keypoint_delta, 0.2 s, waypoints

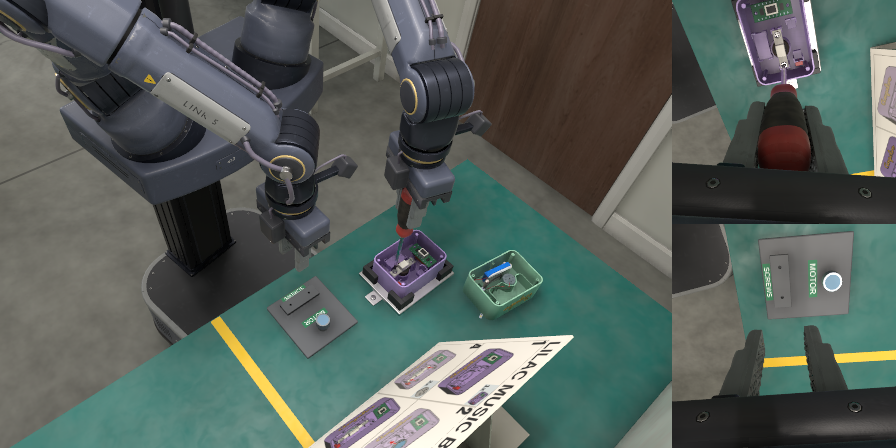R -39 662 472, 0 100 1, 64 1 -77, 30. L 134 614 522, 0 100 0, 36 0 -93, 29. Base. Camera 1624, 3 78 63, 100 -4 0

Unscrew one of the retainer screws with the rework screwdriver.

R500500500 L501500499478500526520500475 B500500500
